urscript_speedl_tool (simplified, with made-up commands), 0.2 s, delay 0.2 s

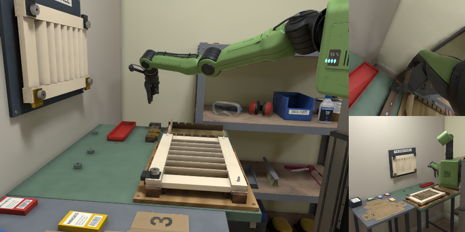R -108 227 1281, 4 100 0, 6 0 100, 29, tips 15 16 125, 15 77 126, 6 44 74, -10 40 66. Base. Camera 364, 1 23 97, 100 -4 0

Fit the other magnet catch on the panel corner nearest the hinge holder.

speedl(in_tool([0.002, -0.004, 0.088, 0.00, 0.00, 0.00]), a=5)
rq_move(177)
set_thumb([0.000, 0.000, 0.000])
set_index([0.000, 0.000, 0.000])
set_middle([0.000, 0.000, 0.000])
set_ring([0.000, 0.000, 0.000])
set_base([0.000, 0.000, 0.00])
